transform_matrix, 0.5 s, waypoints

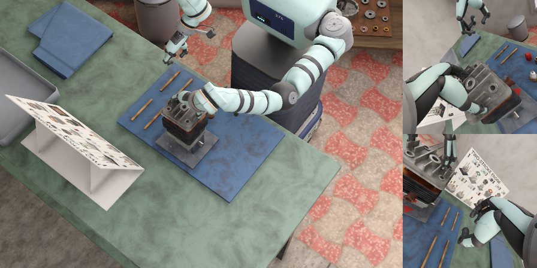R 488 -134 255, 0 0 -100, 96 -27 0, 16, tips 14 19 91, 14 59 91, 5 37 62. L 609 13 247, 0 -1 -100, 0 100 -1, 68, tips 14 0 105, 17 -80 105, 4 -80 105. Base. Camera 1276 623 1719, -37 -31 -87, -62 79 -2
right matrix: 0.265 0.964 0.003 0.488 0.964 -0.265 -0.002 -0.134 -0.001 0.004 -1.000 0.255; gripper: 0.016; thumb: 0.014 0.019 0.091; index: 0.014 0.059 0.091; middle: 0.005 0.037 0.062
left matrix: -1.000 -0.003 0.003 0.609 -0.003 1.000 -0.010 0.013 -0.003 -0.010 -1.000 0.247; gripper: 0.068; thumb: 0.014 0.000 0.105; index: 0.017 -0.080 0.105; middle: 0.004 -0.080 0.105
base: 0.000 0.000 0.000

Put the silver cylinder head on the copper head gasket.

right matrix: 0.265 0.964 0.003 0.487 0.964 -0.265 -0.003 -0.135 -0.002 0.004 -1.000 0.255; gripper: 0.017; thumb: 0.013 0.019 0.091; middle: 0.005 0.037 0.061
left matrix: -1.000 0.004 0.001 0.609 0.004 1.000 0.001 0.013 -0.001 0.001 -1.000 0.225; gripper: 0.053; thumb: 0.014 -0.029 0.103; index: 0.016 -0.061 0.105; middle: 0.003 -0.069 0.104
base: 0.000 0.001 0.001
